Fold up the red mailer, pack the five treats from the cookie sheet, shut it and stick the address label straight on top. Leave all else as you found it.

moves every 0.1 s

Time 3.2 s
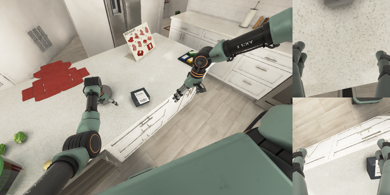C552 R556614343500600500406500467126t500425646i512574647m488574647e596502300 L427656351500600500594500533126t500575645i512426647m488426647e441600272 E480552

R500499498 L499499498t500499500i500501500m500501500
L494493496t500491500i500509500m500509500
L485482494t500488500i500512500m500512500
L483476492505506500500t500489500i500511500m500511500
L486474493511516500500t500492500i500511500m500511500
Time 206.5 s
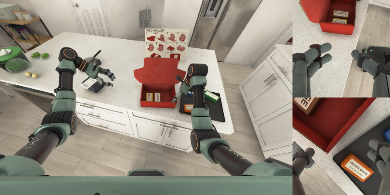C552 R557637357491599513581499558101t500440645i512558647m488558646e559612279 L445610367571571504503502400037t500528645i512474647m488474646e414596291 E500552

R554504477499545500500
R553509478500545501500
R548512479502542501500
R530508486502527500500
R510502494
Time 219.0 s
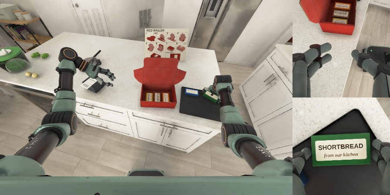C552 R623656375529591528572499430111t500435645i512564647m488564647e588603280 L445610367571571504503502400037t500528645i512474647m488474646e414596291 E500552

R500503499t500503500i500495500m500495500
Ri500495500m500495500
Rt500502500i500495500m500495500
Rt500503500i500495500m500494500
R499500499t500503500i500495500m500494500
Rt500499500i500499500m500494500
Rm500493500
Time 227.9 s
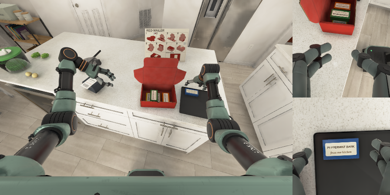C552 R589641387510592539597500476111t500435645i512564647m488563647e575604286 L445610367571571504503502400037t500528645i512474647m488474646e414596291 E500552

hold
R499498499
hold
hold
R500508497i500501500m500501500
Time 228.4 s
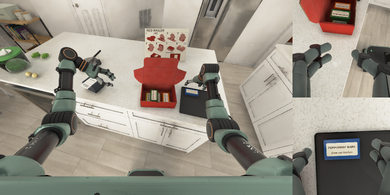C552 R589641387510592539597500476111t500435645i512564647m488563647e575604286 L445610367571571504503502400037t500528645i512474647m488474646e414596291 E500552

R500517496
R500522496t500499500
R500521497
R499521498
R499519498
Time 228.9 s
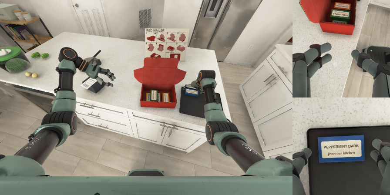C552 R589652386510592539597500476113t500434645i512564647m488564647e574606284 L445610367571571504503502400037t500528645i512474647m488474646e414596291 E500552

R500511498
hold
hold
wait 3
R501498499
hold
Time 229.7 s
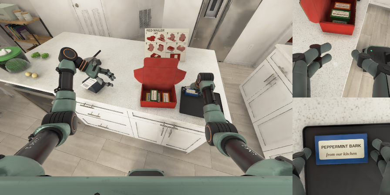C552 R589655386510592539597500476113t500434645i512564647m488564647e574606283 L445610367571571504503502400037t500528645i512474647m488474646e414596291 E500552

hold
R500499498
hold
R500500498t500506500i500495500m500495500
R500501499
R500503499i500495500m500495500
R500504499t500503500i500495500m500495500
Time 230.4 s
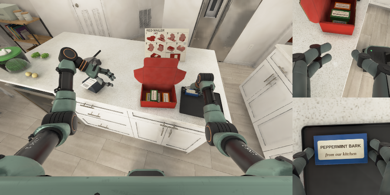C552 R589656386510592539597500476103t500439645i512560647m488560646e574606283 L445610367571571504503502400037t500528645i512474647m488474646e414596291 E500552

Ri500495500m500495500
Rt500502500i500495500m500494500
Rt500503500i500495500m500494500
Rt500498500i500499500m500494500
Rm500493500
Rt500504501i500497501m500496501
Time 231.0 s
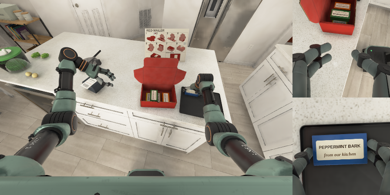C552 R589657386510592539597499476099t500439645i512555646m488554646e574606284 L445610367571571504503502400037t500528645i512474647m488474646e414596291 E500552

Rt500512501i500492501m500493501
Rt500518501i500487500m500487501
Rt500518501i500486500m500485501
Ri500485500m500483501
Rt500518501
R500497499
R499492499
R500482499501500500500
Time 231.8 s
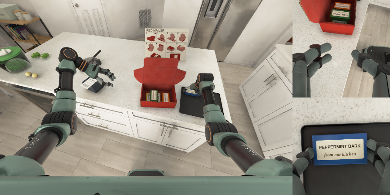C552 R589656385510592538597500476095t500442646i512553647m488553646e574606283 L445610367571571504503502400037t500528645i512474647m488474646e414596291 E500552

R501471499
R498464490498491499500
R494462476493474499500
R483468468491462499500
R468476472492457499500
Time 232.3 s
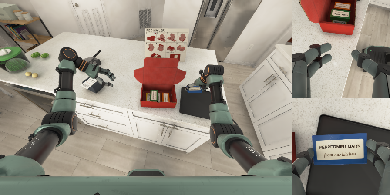C552 R585639377500594533600497509095t500442646i512553647m488553646e578607281 L445610367571571504503502400037t500528645i512474647m488474646e414596291 E500552

R455483479493457500500
R448488484495456501500
R446492488497456503500
R444494491499456505500
R446496494501458506500
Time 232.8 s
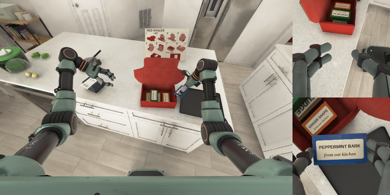C552 R558634369476596516561502579095t500441646i512553647m488553646e568606285 L445610367571571504503502400037t500528645i512474647m488474646e414596291 E500552

R446499497503457508500
R446501502504462508500
R447505508504473506500
R461506509502486503500
R482503504501494502500
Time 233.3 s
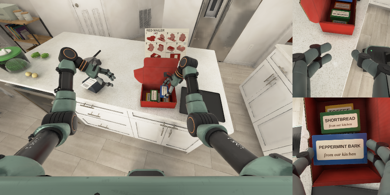C552 R530636371460592502508501600095t500441646i512553647m488553646e555600292 L445610367571571504503502400037t500528645i512474647m488474646e414596290 E500552

hold
hold
hold
hold
R500511499
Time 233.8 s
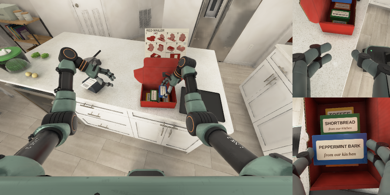C552 R529636372459591502507500600095t500441646i512553647m488553646e554600292 L445610367571571504503502400037t500528645i512474647m488474646e414596291 E500552

R500523499
R501529498
R501526498
R501520498
R501514498
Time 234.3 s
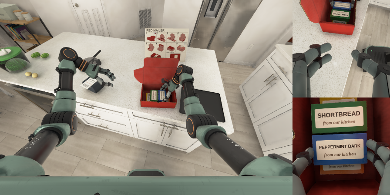C552 R529649371459591502507501600095t500441646i512553647m488553646e554602290 L445610367571571504503502400037t500528645i512474647m488474646e414596290 E500552

R501506499
hold
hold
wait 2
R500500498t500514501i500489501m500489501
Rt500505500i500496500m500496500
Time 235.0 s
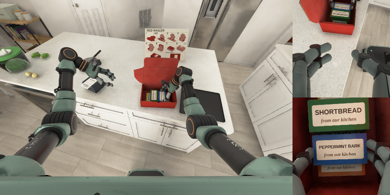C552 R529651372460591503507500600095t500441646i512553647m488553646e554602290 L445610367571571504503502400037t500528645i512474647m488474646e414596291 E500552

Rt500499500i500501500m500501500
Rt500498500i500502500m500502500
Rt500497500i500503500m500503500
Rt500496500i500504500m500504500
Rt500498500i500505500m500505500
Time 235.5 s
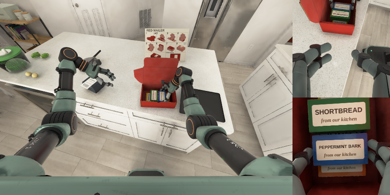C552 R529652371460591502507500600101t500438645i512556647m488556646e554602290 L445610367571571504503502400037t500528645i512474647m488474646e414596291 E500552

Rt500500501
Rt500502500
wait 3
R501496499
R501486499
R500474499
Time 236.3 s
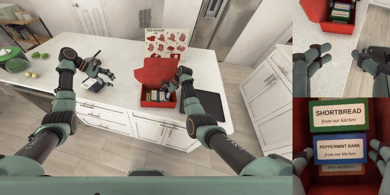C552 R529649371459591502507500600105t500438645i512560647m488560646e554602290 L445610367571571504503502400037t500528645i512474647m488474646e414596290 E500552

R500468499
R500470499
R500480499
hold
hold
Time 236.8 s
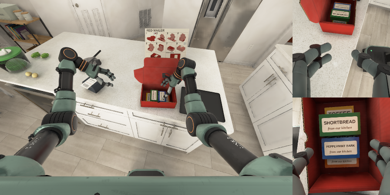C552 R529638372460591503507500600105t500438645i512560647m488560646e554600292 L445610367571571504503502400037t500528645i512474647m488474646e414596291 E500552

hold
R512479486502498507500t500505500i500496500m500495500 L503495501
R525458475504496513500t500513500i500488500m500487500 L505493503500501500500
R535450475504495516500i500488500 L506494501
R538451485502494517500i500488500m500487500
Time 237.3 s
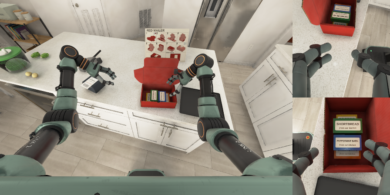C552 R537624364446584505502496600085t500448645i512551647m488550646e566604287 L446609368571571503502502400037t500528645i512474647m488474646e415595292 E500552

R535459504499495516500t500504500i500488500m500488500
R530467521497495515500t500503500i500488500m500488500
R519479520498497510500t500505500i500488500m500488500 L498500500
R507490508499499504500t500508500i500488500m500488500
R501497499t500509500i500488500m500489500
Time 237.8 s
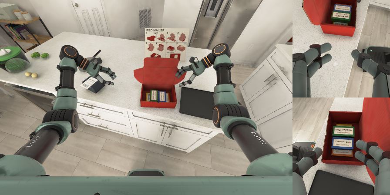C552 R550609370429571498496499600059t500457645i512533647m488532647e579591295 L446609368571571503502502400037t500528645i512474647m488474646e415595292 E500552

Rt500511500i500495500m500495500
Rt500512500i500495500m500496500
Rt500511500
Rt500504499i500494499m500494499
R499500500t500501500i500499500m500499500 L501499500
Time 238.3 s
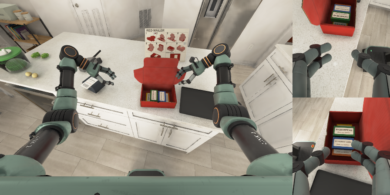C552 R550609370430571498496499600038t500470645i512525646m488525646e579591295 L446609368571571503502502400037t500528645i512474647m488474646e415595292 E500552

R499500499t500505499i500496499m500497499
Rt500515497i500491498m500492498
Rt500502500i500501500m500501500
Rt500498501m500503501 L500499499
R500498498 L500498499
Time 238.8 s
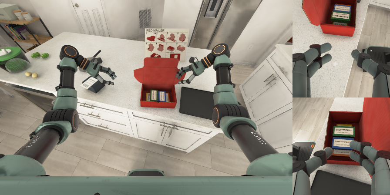C552 R549609370430571498496499600033t500475645i512524646m488524646e579591295 L446609369571571503502502400037t500528645i512474647m488474646e415595292 E500552

R500493499e500493501 L500493499e501493501
R500487499e499486501 L500488498e501487501
R500486498e499484501 L500486498e501485501
R500492497e499490501 L500492498e501490501
hold
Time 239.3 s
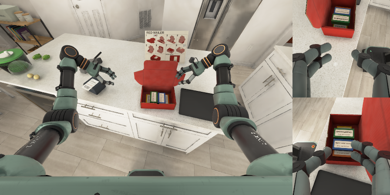C552 R549609370430571498496499600035t500473645i512526646m488526646e579591295 L446609369571571503502502400037t500528645i512474647m488474646e415595293 E500552

L500499499
hold
hold
hold
R500498498 B505497498
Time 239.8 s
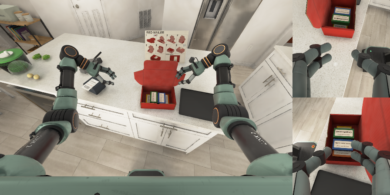C552 R549609370430571498496499600035t500473645i512526646m488526646e579591295 L446609369571571503502502400037t500528645i512474647m488474646e415595292 E500552

B516491494
B529484488
L505501505500500500500 B539479485
B543477483
B538479485
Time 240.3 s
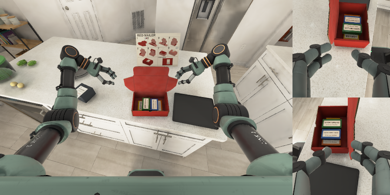C553 R549610370430571498496499600035t500473645i512526646m488526646e576590293 L447609369571571503502502400037t500528645i512474647m488474646e413594289 E500552

B529484488
B516491493
hold
hold
hold
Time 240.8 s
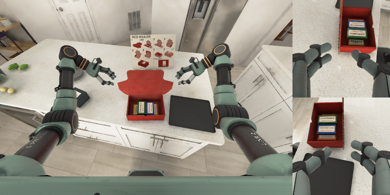C552 R549609370430571499496498600035t500473645i512526646m488526646e579592296 L446608368571570504502503400037t500528645i512474647m488474646e415595293 E500552

hold
hold
hold
hold
hold
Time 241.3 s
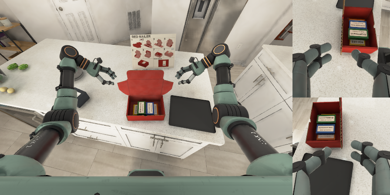C552 R549609370430571498496499600035t500473645i512526646m488526646e578591295 L446609368571571503502502400037t500528645i512474647m488474646e415595291 E500552

hold
R498499497 L500500498
R492506499 L506507500
R486512499 L513513500500501500500
R484513498500501500500 L515515499
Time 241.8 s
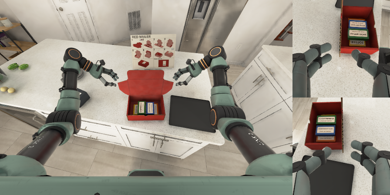C552 R545613370430571498496499600035t500473645i512526646m488526646e577593294 L450612369571570503502502400037t500528645i512474647m488474646e417596292 E500552

R483513497 L515515499500501500500
R482514497501501500500 L516515498
R484514498501501501500 L514513498500501500500
R491508498 L508508499
R497502499
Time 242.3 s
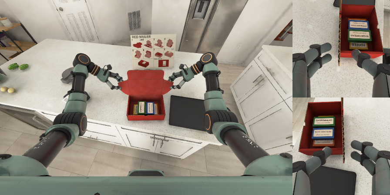C552 R538619370429571500498498600035t500473645i512526646m488526646e572597292 L456619369571570501500502400037t500528645i512474647m488474646e422599291 E500552

hold
L500498498
hold
hold
hold
R500498498 L500499498
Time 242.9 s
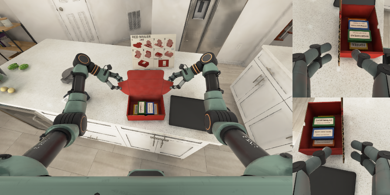C552 R538619370429571500498498600035t500473645i512526646m488526646e572597292 L456619369571570501500502400037t500528645i512474647m488474646e422599291 E500552

hold
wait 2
Rt500505500i500496500m500495500 Lt500495500i500505500m500505500
hold
Rt500505500i500496500 Lt500495500i500505500
Rt500505500i500496500m500495500 Lt500495500i500505500m500505500
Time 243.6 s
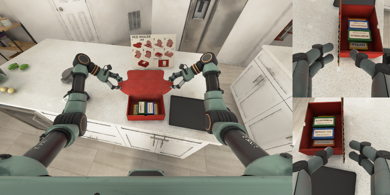C552 R538619369429571500498498600027t500478645i512522646m488521646e572598292 L456619369571570501500502400028t500523645i512478647m488478646e422599291 E500552

Rt500505500i500496500m500495500 Lt500495500i500505500m500505500
Rt500505500i500496500 Lt500495500i500505500m500505500
Rt500505500i500496500m500495500 Lt500495500i500505500m500505500
Rt500505500i500496500m500495500 Lt500495500i500505500m500505500
Rt500505500i500496500m500495500 Lt500495500i500505500m500505500
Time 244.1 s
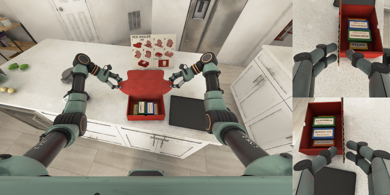C552 R538619369429571500498498600014t500485645i512517646m488515647e572598292 L456619369571570501500502400014t500516645i512485647m488485647e422599291 E500552

Rt500505500i500496500m500495500 Lt500495500i500505500m500505500
Rt500505500i500496500m500495500 Lt500495500i500505500m500505500
Rt500505500i500496500m500495500 Lt500495500i500505500m500505500
Rt500505500i500496500m500495500 Lt500495500i500506500m500505500
Rt500504500i500496500m500498500 Lt500495500i500506500m500505500
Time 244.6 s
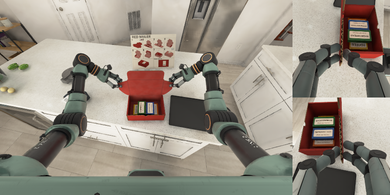C552 R538619369429571500498498600002t500492646i512511646m488509647e572598292 L456619369571570501500502400001t500509646i512491647m488491647e422599291 E500552

Rt500499500i500496501m500500499 Lt500498499i500502499m500502499
Ri500496500m500500499 Lt500494497i500505497m500505497
Rt500504499i500499500m500496499 Lt500490494i500508495m500508495
Rt500509497i500497498m500493498 Lm500508496
Rt500513495i500495497m500491497 Lt500489495i500509496m500508497
